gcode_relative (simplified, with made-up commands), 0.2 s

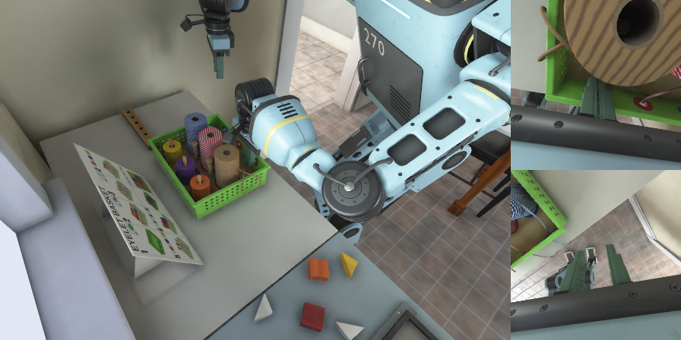R 465 -259 868, 1 0 -100, 1 -100 0, 30. L 428 17 748, 1 1 -100, 37 -93 -1, 0. Base. Camera 587 546 1327, -21 -63 -75, -97 25 6

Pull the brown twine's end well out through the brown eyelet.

T2 G91 G1 X-0.7 Y-0.3 Z-0.1 A0.1 B0.2 C0.0 S0.0
